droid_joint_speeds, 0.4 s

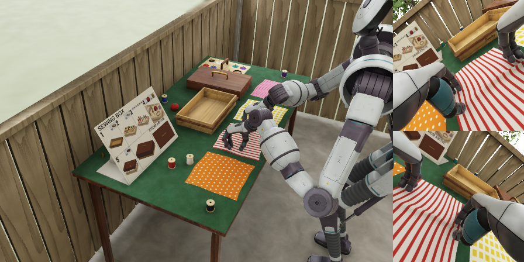R joints 60 25 -62 123 8 -101 68, 575 32 27, -1 0 -100, 100 -5 -1, 19, tips 21 39 153, 30 78 155, 6 78 155. L joints 30 35 -15 129 20 -84 30, 588 229 26, 0 0 -100, -100 5 0, 34, tips 21 -30 153, 30 -84 155, 6 -84 155. Torso joints 451. Base. Camera 118 1625 1158, 36 -73 -58, -89 -45 1

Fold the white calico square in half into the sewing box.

[0.03, 0.00, 0.03, -0.04, 0.07, 0.02, -0.07, 0.77, 0.000, -0.012, -0.001, 0.000, 0.012, -0.001, 0.000, 0.012, -0.001, 0.03, -0.02, -0.01, 0.00, -0.02, -0.08, 0.04, 0.66, 0.001, 0.006, 0.001, 0.000, -0.008, 0.000, 0.000, -0.010, 0.000, 0.000, 0.000, 0.000, 0.000]
